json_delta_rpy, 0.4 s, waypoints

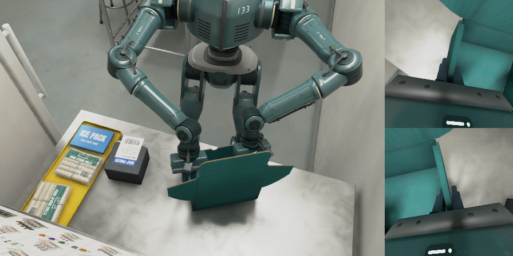R 600 -50 40, 41 5 -91, 33 -94 9, 15. L 532 151 47, 38 13 -92, 34 -94 1, 9. Base. Camera 1072 44 1005, -59 -10 -80, -15 99 -1

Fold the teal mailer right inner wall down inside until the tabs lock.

{"right": {"position": {"x": -0.6, "y": 0.5, "z": 1.3}, "rotation": {"roll": 2.9, "pitch": 0.5, "yaw": -0.3}, "grip": 0.30}, "left": {"position": {"x": 0.8, "y": -0.4, "z": 1.2}, "rotation": {"roll": -0.7, "pitch": -0.2, "yaw": -0.3}, "grip": 0.06}, "base": {"forward": -0.1, "left": 0.0, "turn_left": 0.0}}
